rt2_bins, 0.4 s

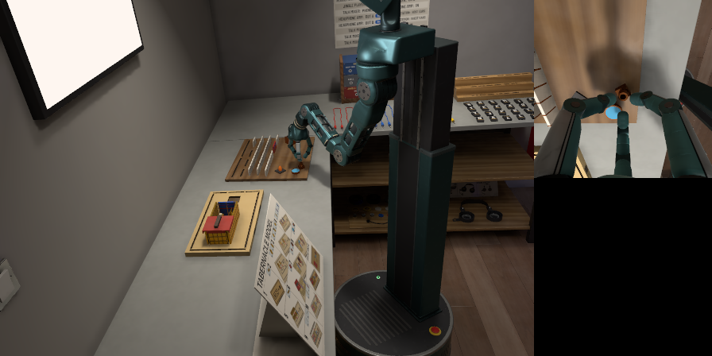R 150 -468 75, 0 0 -100, -43 90 0, 25, tips 0 -21 152, 18 10 152, -18 10 152. Base. Camera 957 1171 992, -31 -82 -48, -90 41 -11

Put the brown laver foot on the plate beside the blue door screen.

0 128 128 123 127 128 128 212 128 128 128 128 128 128 128 128 128 128 128 128
